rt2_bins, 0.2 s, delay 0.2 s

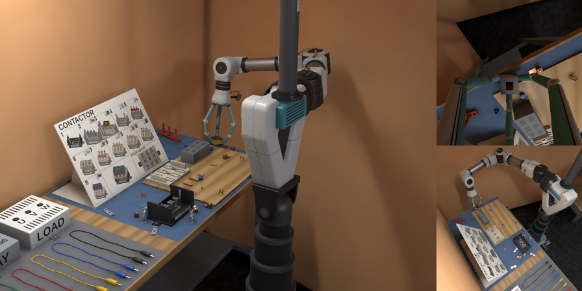R 518 -419 849, -2 18 -98, -61 78 15, 45, tips 0 -29 199, 25 15 199, -25 15 199. Base. Camera -804 1457 1886, 52 -74 -42, -81 -58 2

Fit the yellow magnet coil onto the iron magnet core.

0 122 147 144 125 123 160 211 128 128 128 128 128 128 128 128 128 128 128 128
